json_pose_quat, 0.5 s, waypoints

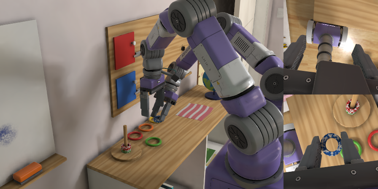R 516 -169 169, 11 57 -81, 98 -19 0, 40. L 429 13 302, 0 0 -100, 0 -100 0, 94. Camera -126 910 782, 52 -77 -37, -83 -55 -2
{"right": {"position": [0.516, -0.169, 0.169], "rotation": [0.195, -0.734, -0.605, -0.238], "gripper": 0.040}, "left": {"position": [0.429, 0.013, 0.302], "rotation": [0.000, -1.000, 0.000, 0.000], "gripper": 0.094}}

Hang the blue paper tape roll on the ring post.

{"right": {"position": [0.602, -0.078, 0.186], "rotation": [0.177, -0.775, -0.552, -0.252], "gripper": 0.035}}
